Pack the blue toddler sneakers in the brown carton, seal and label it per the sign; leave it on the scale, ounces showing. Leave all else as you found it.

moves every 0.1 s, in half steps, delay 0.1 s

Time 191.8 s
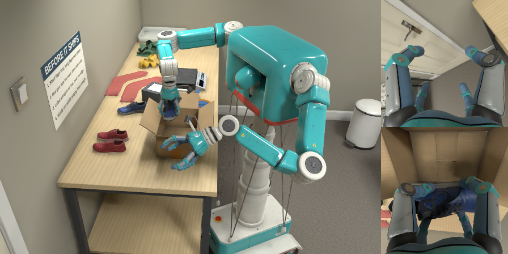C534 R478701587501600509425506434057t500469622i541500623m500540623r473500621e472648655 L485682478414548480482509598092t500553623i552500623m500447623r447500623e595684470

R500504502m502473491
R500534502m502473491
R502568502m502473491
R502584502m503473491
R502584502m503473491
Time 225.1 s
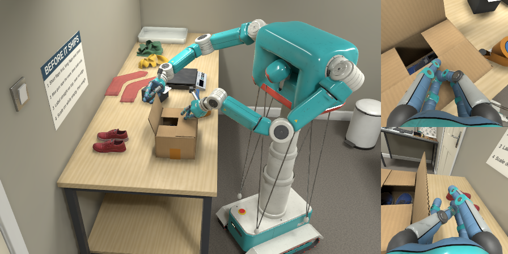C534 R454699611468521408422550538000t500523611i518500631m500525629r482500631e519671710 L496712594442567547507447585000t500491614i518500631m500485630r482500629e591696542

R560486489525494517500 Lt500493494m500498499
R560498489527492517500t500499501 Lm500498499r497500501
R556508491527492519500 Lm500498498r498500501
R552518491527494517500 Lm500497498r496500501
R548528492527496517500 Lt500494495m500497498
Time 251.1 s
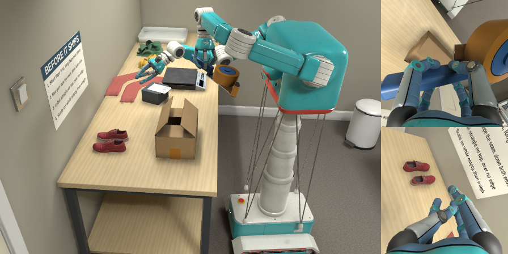C534 R442680619425548455448500586000t500522612i518500631m500524629r482500631e541676680 L514656612501598483600499503026t500519622i519500622m500479622r478500623e545610556

R562514401500492500500 L486382524503488529500e538434527
R571514405500492500500 L485386528505488531500
R576516412500494500500 L481388527506486536500
R576516424e530526467 L481392529508484538500
R564524444498496502500 L478406533511484542500
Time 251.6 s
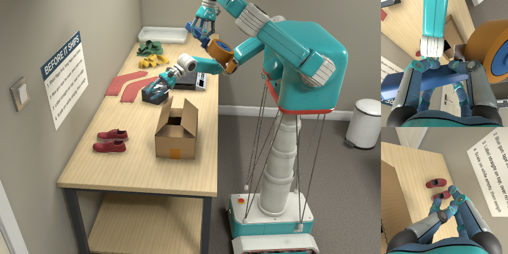C534 R459685591428548450443500582000t500522612i518500631m500524629r482500631e547681666 L508624619473595486595529515026t500519622i519500622m500479622r478500623e555591564

R551536464 L475422538516484547500
R537544484 L471450540520484550500
R532546493500500502500 L471480538522484550500
R531546499495500507500e525538519 L471514538524484551500
R530544501492500511500e524538528 L471542538526488549500
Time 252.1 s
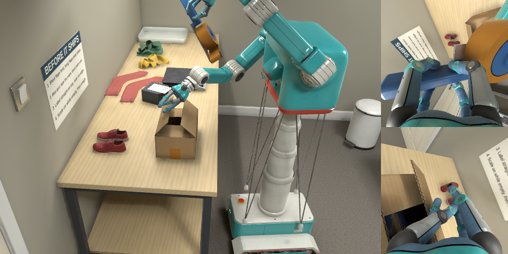C534 R472695582428547448442500581000t500522612i518500631m500524629r483500630e555690663 L500608629435575493569563537026t500519622i519500622m500479622r478500623e561584567

R513548504492500513500e523534522 L472572536527492545500
R497554504492500513500e523526510 L474592532525492541500
R495562503492500511500r496500501e526524502 L477604529524494537500i459501463m500541469r543501460
R499556504492500511500e522520502 L481606527523498532500i459501463r543501460
R501538504r495500501e514512502 L486598520518500525500i459501463r543501460
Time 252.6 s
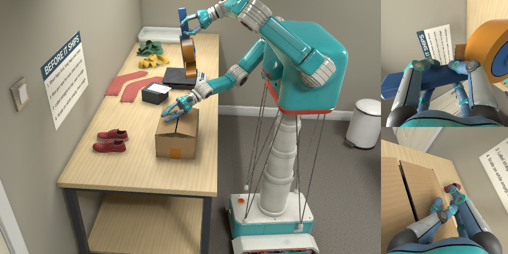C534 R474708582424534445441500581000t500522612i518500631m500524629r485500630e561697667 L491628639409542501534574558026t500519622i519500622m500479622r478500623e556592569

Rr491500502e506504501 L490588510515500519500i459501462r543501459
R500518502500502500500r487500503 L492578501510498512500e470566511
Rr486500503 L496570497e466578498
Rr485500503 L499564496502500502500e468582488
Rr483500503 L499562492e472580483
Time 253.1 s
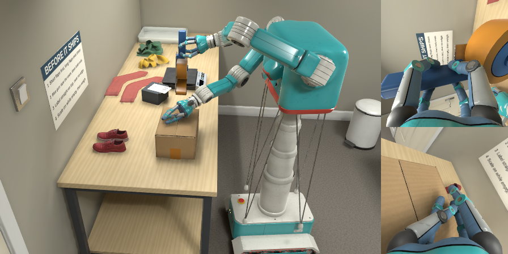C534 R475711582423531444441499581000t500522612i518500631m500524629r491500628e562698668 L488653642404527504523571567026t500518622i519500622m500479622r478500622e547610573

Rr481500504 L499562492e478578486
Rr480500504 L499556492502500500500e484574489
Rr479500504 L501534494e491548492
Rr478500504
hold
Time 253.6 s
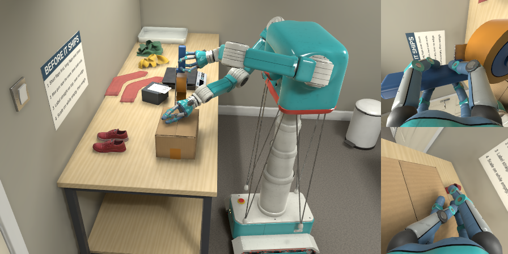C534 R475710582423531444441499580000t500522612i518500631m500524629r492500628e561698668 L488669640404526504522571567026t500518622i519500622m500479622r478500622e542629570

Rr480500504
Rr479500504
Rr477500504
Rr476500504 L496496497
Rr476500504 L496498497
Rr476500503
hold
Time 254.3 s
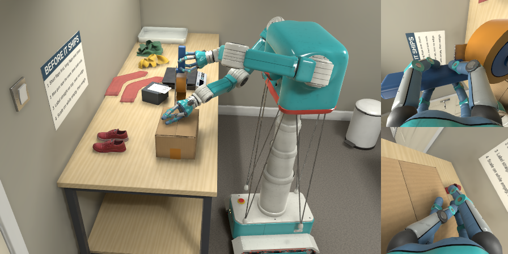C534 R475710582423531444441499580000t500522612i518500631m500524629r487500630e561698668 L488669640404526504522571567026t500518622i519500622m500479622r478500622e542629570

Rr474500503
Rr472500503
L501506494502502500500
Rr471500503 L502524486500504498500e493530481
Rr470500503 L504536478501504496500e491540470
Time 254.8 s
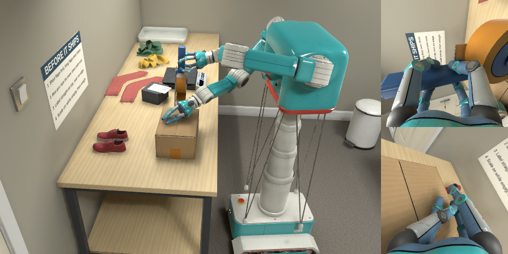C534 R475711582423530444441499581000t500522612i518500631m500524629r489500629e562699668 L488669640404526505523571567026t500518622i519500622m500479622r478500622e542630569

Rr469500503 L504536474501506496500e493536468
L503524472e494534462
Rr468500502 L501512468e495528459
L498502463
R499518504r470500502 L497496461
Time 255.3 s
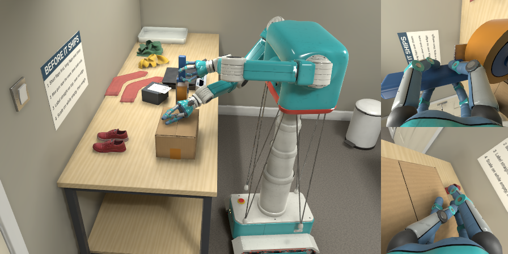C534 R475711582423530444441499581000t500522612i518500631m500524629r487500630e562699668 L488678633404528508527570566027t500519622i519500622m500479622r478500622e540640560

Rr470500502 L496486467i459501463m500542468r542501460
Rr471500502 L497474479i460501463r542501461
Rr472500502 L498462489i460501464m500543467r541501461
Rr472500502 L497458491i460501464r541501461e500464498
Rr473500502 L497456491i460501464r541501461
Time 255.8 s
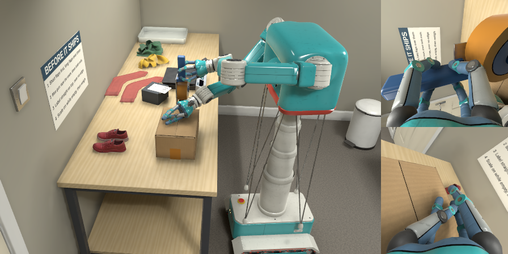C534 R475711582423530444441500581000t500522612i518500631m500524629r488500630e562700668 L488674628405528510527567569028t500519622i519500622m500478623r479500622e539638553

Rr474500502 L498458489i460501464r541501461
Rr475500501 L498462487i460501464r541501461
Rr475500501 L497462481
Rr477500501 L496478475
Rr478500501 L498504477e502488490
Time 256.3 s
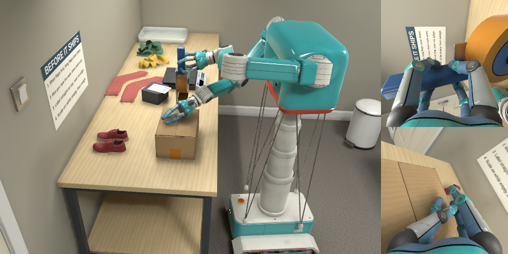C534 R474709582423529444441500581000t500522612i518500631m500524629r487500629e562698667 L488663626404528509527567569028t500519622i519500622m500478623r479500622e540632550

Rr476500502 L497516473492500501500
L496516467496500497500
Rr472500504 L493516458499498496500i460501463m501543465r541501461
Rr470500505 L493516456498498498500i460501464r541501461
R498522512500504498500r470500505 L494516462494498497500
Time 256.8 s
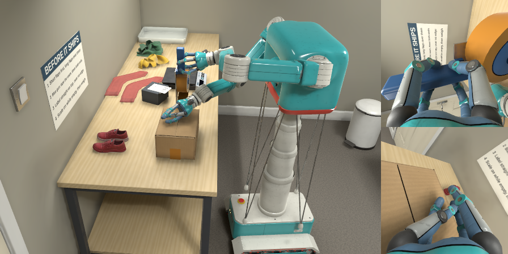C534 R474709581423530443441499580000t500522612i518500631m500524629r490500626e561698667 L488662621404527512527564572028t500519622i518500622m500477623r479500622e540631544

R494504513500506498500r470500504
R505494519r474500503 L497518493490500496500
R532494528500500498500r477500502
R556498528503494496500r480500501e522532546
R569502524503490494500r483500501e525532553
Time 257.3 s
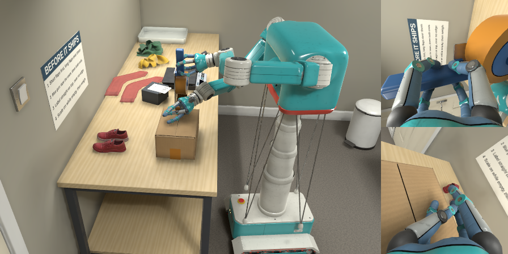C534 R477707584423531445442500581000t500522612i518500631m500524629r473500631e563700670 L487662616404526511526564572028t500518622i518500622m500477623r479500622e541631539

R575504525503490494500r486500501e530532552
R576506527505490495500t500501500r489500501
R569508526505490495500r489500501
R557514520503492494500t500499500r491500501
R538524515503494496500t500499500
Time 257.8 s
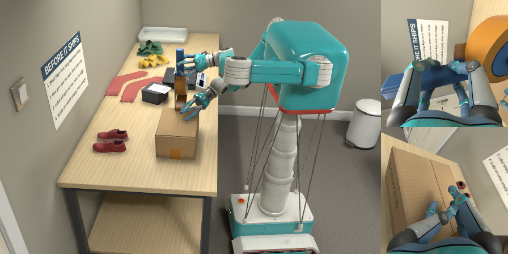C534 R497707591429536439434500576000t500522611i518500631m500524629r471500632e571708683 L487662616404526511526565571028t500518622i518500622m500477623r479500622e541631540

R517536507t500499501r489500501
R504536503r487500502
R500528502r486500502 Lt500470479m501544464
R500522500r482500503
R498516500t500501499r476500504
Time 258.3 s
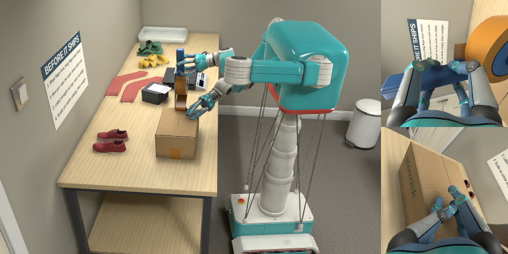C534 R502711593431536437432500574000t500521612i518500631m500524629r489500629e575711686 L487662616404526511526565571028t500518622i518500622m500477623r479500622e541631540

Rr471500504
Rr473500504 L499516482501500496500
Rt500500501r473500504 L495516457503500496500e509500461
Rt500499501r473500504e497500504 L494516440505500495500
Rt500501499r472500504 L495516436507500495500e516526432
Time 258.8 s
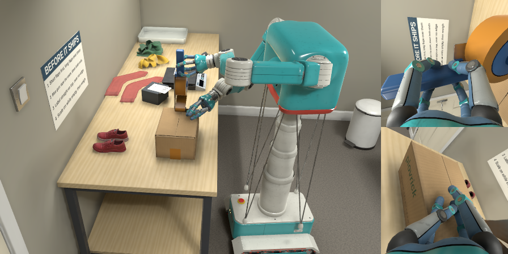C534 R502711593431536437432500574000t500522612i518500631m500524629r490500629e574712686 L487662612404526511526564572028t500518622i518500622m500477623r479500622e542631536

Rr471500504 L493514434507498495500e518542430
Rr471500503 L493514434507498495500e523526435
Rr470500503 L495514436507500497500e527508438
Rt500499501r467500503 L495514436507500497500e528506442
Rr464500503 L495514434507500495500e532506445
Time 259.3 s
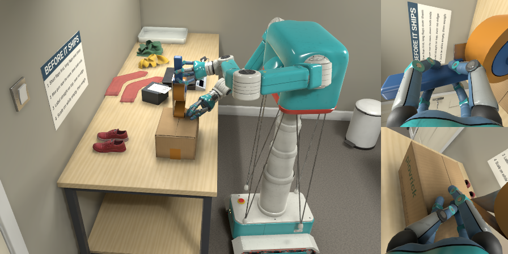C534 R502711593431536437432500574000t500522612i518500631m500524629r490500629e574711687 L485662596404525513526558577028t500518622i518500622m500477623r479500622e548635518

Rr467500503 L495516434509500495500m500544463e536522441
Rt500501499r466500503 L493516436511500496500e541532440
L493518436511500496500e542524444
L493520436511500496500e543520449
Rt500500501r467500502 L495522436513500496500e547530449
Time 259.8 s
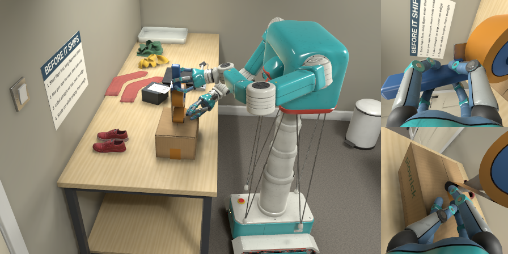C534 R502710592431536437432500574000t500522612i518500631m500524629r487500630e574710687 L484662578404524516526549583028t500518622i518500622m500477623r479500622e558639502

L495522434513500496500e548534455
Rt500501499r465500502 L493522434511500496500e547530461
Rr466500503 L493522436509500497500e547528465
Rt500500501 L493520436509500497500e548532468
Rr466500503 L493520436509500497500t500470480i461499465m500544462r542499462e550536470
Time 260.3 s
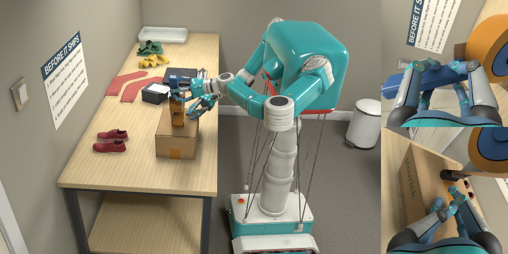C534 R502710592431536437432500573000t500522612i518500631m500524629r486500629e574711687 L483664562405523520527535589028t500518622i518500622m500477623r479500622e571646489

Rt500501499 L493520436509500497500e544530477
Rr465500502 L492520440509500497500e542524479
Rt500500501r463500501 L492518442508500499500e540524482
Rt500499501r462500501 L493518446508500499500e535522486
Rt500501499r461500502 L495518448509498497500e533520487
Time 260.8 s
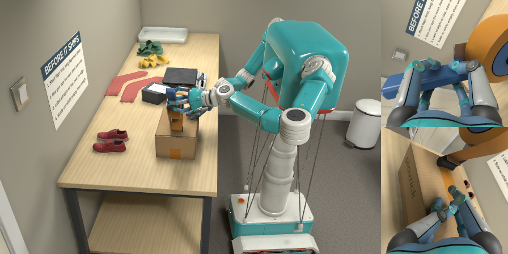C534 R502710592431536437432500573000t500521612i518500631m500524629r486500629e574711687 L481667546405522523528522593028t500518622i518500622m500477623r479500622e583653483

Rr461500502 L494518450509498497500e530522491
L494516452508500499500e528518493
Rr462500501 L493516456508500499500
Rt500499501r463500501 L495516459508500499500
Rr462500501 L495514459506500499500i461499465m500544461r542499462e519514495
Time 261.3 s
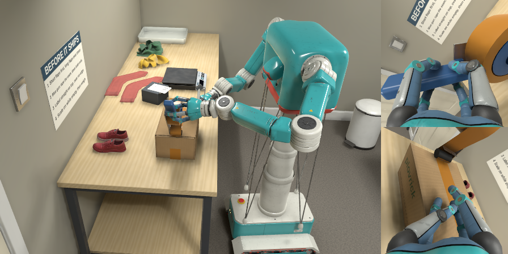C534 R502710592431536437432500573000t500522612i518500631m500524629r485500630e574711687 L480670533405520526528510595028t500518622i518500622m500477623r479500622e591657480

L495514461506500499500i461499465r542499462e517516497
Rt500501499 L496516467508500499500i461499465r542499462e513510498
Rr461500501 L495508473508500501500i460499465r542499461
Rr461500501 L496510475508500499500i460499465r542499461
Rt500500501 L499516482510500500500i460499465r542499461
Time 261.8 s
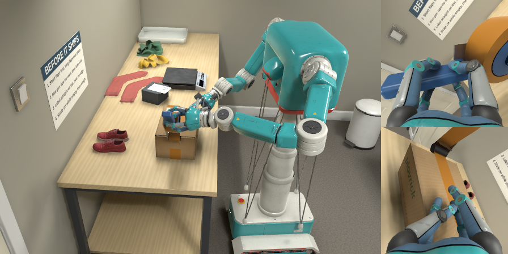C534 R502710592431536437432500573000t500521612i518500631m500524629r485500630e574711687 L479674524406519527528503596027t500519622i519500622m500478623r478500622e595660479

Rt500499501r460500501 L498520487512500500500i460499465r542499461
Rt500501499 L497520493513500498500i460498465r542499461
Rr459500500 L498518500513500498500i460498465r542499462
Rr458500500 L500516510512500500500i460498465r542499462
Rt500500501 L500518512510498500500i460498465r542499462
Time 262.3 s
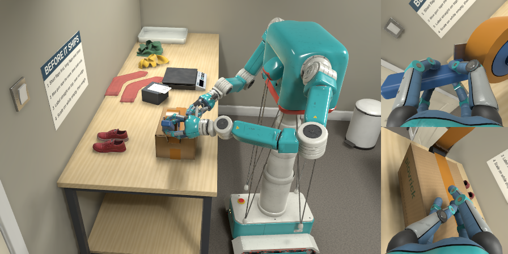C534 R502710592431536437432500573000t500521612i518500631m500524629r485500630e574711687 L479680521406517529528494596027t500519622i519500622m500478623r478500622e597664480

Rt500499501r457500500 L500524510i460498464m500543462r542499461
Rt500501499 L501528508i459498464r543499461
Rr456500500 L501532506i459498464r543499461
Rr455500499 L501524506i459498464r543499461
Rt500501500 Li459498464r543499461
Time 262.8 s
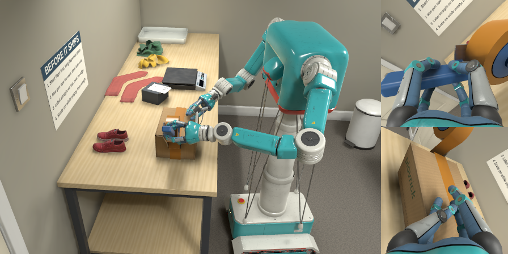C534 R502710592431536437432500574000t500521612i518500631m500524629r485500630e574711687 L479688522406517528527493596026t500518622i519500622m500479622r478500622e597672482

Rt500499501r455500499 Li459498464r543499461
Rt500501499 L499496506i459498463r543499461
Li459498463r543499461
L500490514502502500500i459498463r543499461
Rt500501500r456500499 L502478533490502500500i459498463r543499461
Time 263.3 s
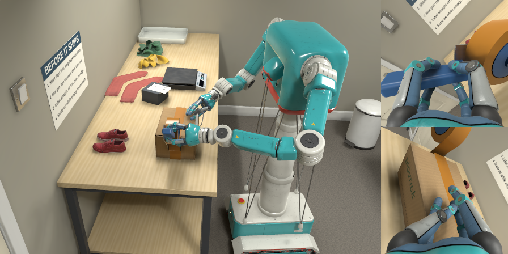C534 R502710592431535437432500574000t500521612i518500631m500524629r485500630e574711687 L479689522406517528527493596026t500518622i519500622m500479622r478500622e598673483

Rt500499501 L502470545480500501500i459498463r543499461
Rt500501499 L504468549477500502500i459498463r543499461e480484501
Rr457500500 L504468549477500502500i459498463r543499461
L504468549475500502500i459498463r543499461
Rt500501500 L503476531484502501500i459498463r543498461
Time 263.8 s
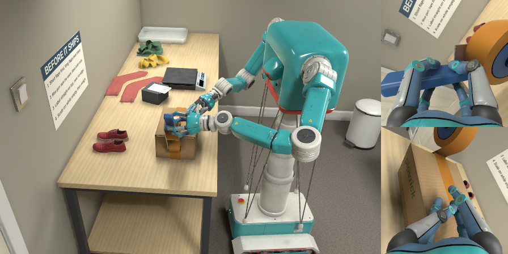C534 R502710592431535437432500574000t500521612i518500631m500524629r485500630e574711687 L480683532405521524527516595026t500518622i519500622m500479622r478500622e593669483

Rt500499501r456500500 L501486496i459498463r543498461
Rt500501499 L497494471502500500500i459498463r543498461
L497498461504498501500i459498463r543498461
L497496471i459498463r543498461
Rt500501500r456500499 L498496486i459498463m500543463r543498461
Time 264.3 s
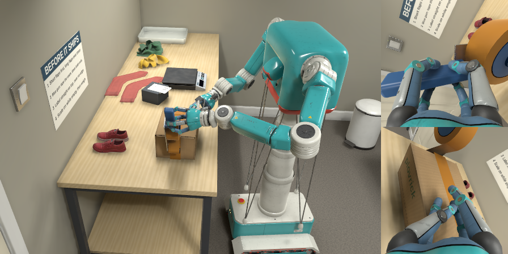C534 R502710592431536437432500574000t500521612i518500631m500524629r485500630e574711687 L480680530405522522527525593026t500518622i519500622m500479622r478500622e593665481

Rt500499501 Li459498463r543498461
Rt500501499r455500499 Li459498463r543498461
Li459498463r543498461
Li459498463r543498461
Rt500501500 Li459498463r543498461
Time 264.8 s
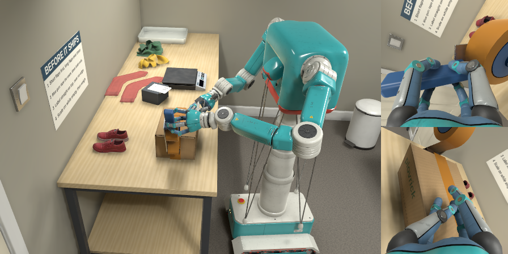C534 R502710592431535437432500574000t500521612i518500631m500524629r485500630e574711687 L480680529405522522527524593026t500518622i519500622m500479622r478500622e593664481

Rt500499501 L500500502i459498463r543498461
Rt500501499 Li459498463r543498461
Li459498463r543498461
Li459498463r543498461
Rt500501500 Li459498463r543498461
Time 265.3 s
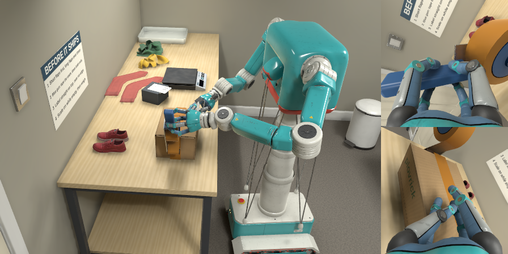C534 R502710592431535437432500574000t500521612i518500631m500524629r485500630e574711687 L480680529405522522527524593026t500518622i519500622m500479622r478500622e593665481

R500518502t500499501 L498494498i459498463r543498461
R503492509t500501499r455500499 L498476489i459498463r543498461
R507460517t500501499 L499456480502500498500i459498463r543498461
R512440526e483492515 L500444478504500499500i459498463r543498461
R513430533502502498500t500501500r474500497e481488517 L501444480i459498463r543498461
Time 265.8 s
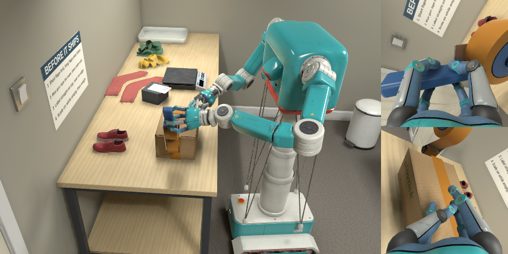C534 R503704594432537437432500574000t500521612i518500631m500524629r460500633e573711687 L479674526405523522527524593026t500518622i519500622m500479622r478500622e594660480

R513426541t500500501r498500500e482488521 L500446478504500501500i459498463r543498461
R518428550t500501499r526500501e483490530 L500446478504500501500i459498463r543498461
R520430560t500499501r530500501e485492538 L500448478504500499500i459498463r543498461
R523432567r527500499e487490540 L501446480i459498463r543498461
R523434569t500501500r516500498e487488542 L502446478504500501500i459498462r543498461
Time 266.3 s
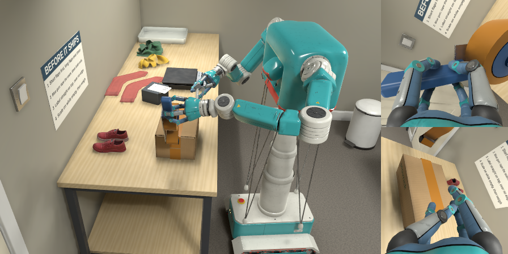C534 R508685608431538438433500574000t500521613i518500631m500524629r469500632e568708694 L478660520405522523528521594026t500518622i519500622m500479622r478500622e595646477

R521438565e487486538 L499450480506500501500i459498462r543498461
R514462539r505500499e492490523 L500466488i459498462r543498461
R506486513 L503486496i459498462r543498461
Li459498462r543498461
Rt500500501 Li459498462r543498461
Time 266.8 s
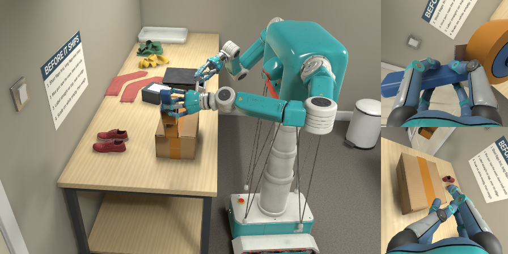C534 R511675619431538438433500574000t500521613i518500631m500524629r481500630e566705702 L478653516405522523528519594026t500518622i519500622m500479622r478500622e596638477

Li459498462r543498461
Rt500501499 Li459498462r543498461
L504494501i459498462r543498461
L506494503i459498462r543498461
Rt500500501 Li459498462r543498461
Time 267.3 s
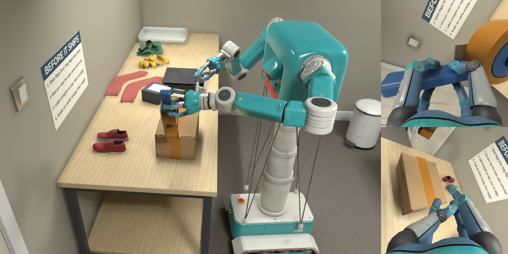C534 R511675619431538438433500574000t500521613i518500631m500524629r482500630e566705702 L478653516405522523528520594026t500518622i519500622m500479622r478500622e596638477

Rt500499501 Li459498462r543498461
Rt500501499 Li459498462r543498461
Rt500501499 Li459498462r543498461
Rt500497502i502500500m500499500r498500500 Li459498462r543498461
Rt500477514i515500502m500511501r485500502 Li459498462r543498461
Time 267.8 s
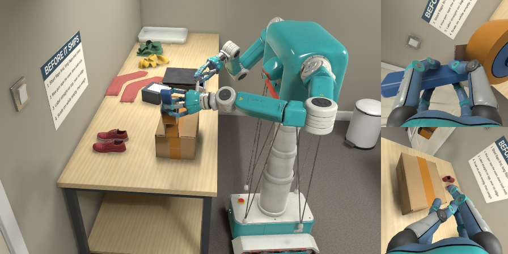C534 R511675619431538438433500574000t500521613i518500631m500524629r482500630e566705702 L479653517405522523528520594026t500518622i519500622m500479622r478500622e597638476

Rt500451519i534500500m500531499r466500500 Li459498462r543498461
Rt500430513i546500494m500544494r454500494 Li459498462r543498461
Rt500431500i541500491m500540492r459500491 Lt500471480i459498462r543498461
Li459498462r543498461
Rt500475493m500512496 Li459498462r543498461
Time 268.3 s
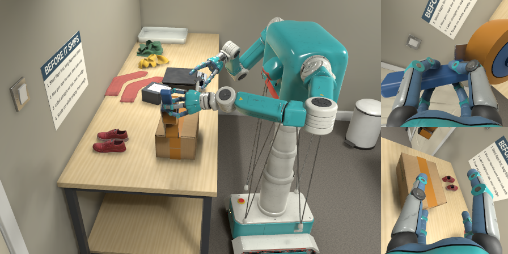C534 R511675619431538438433500574110t500442630i564500627m500566625r436500627e566705702 L479653517405522523528520594026t500519622i519500622m500479622r478500622e597638476

Rm500504499 Li459498462r543498461
Li459498462r543498461
Li459498462r543498461 B498500496
Rt500500499m500499501 Li459498462r543498461 B492500483
L504494501i459498462r543498461 B484500464
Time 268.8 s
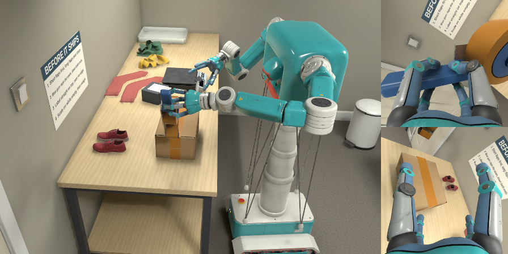C534 R512676619431538438433500575126t500427624i572500623m500573622r428500623e566705702 L478653517405522524528520594026t500519622i519500622m500479622r478500622e597638477

R508496503 L508492503i459498462r543498461 B478500450
L506492503i459498462r543498461 B477499446
Li459498462r543498461 B481497449
Li459498462r543498461 B488496460
Li459498462r543498461 B497495473
